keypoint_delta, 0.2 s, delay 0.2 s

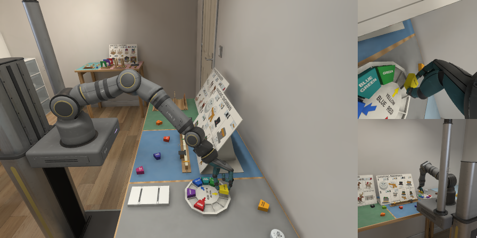R 155 557 505, -1 88 -47, 100 0 -2, 16, tips 13 18 105, 13 56 105, 5 37 53. Base. Camera 1386, -1 47 88, 100 2 0

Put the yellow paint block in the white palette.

R501505500515500500485501501t501515497i502486496m500500500 B500500500
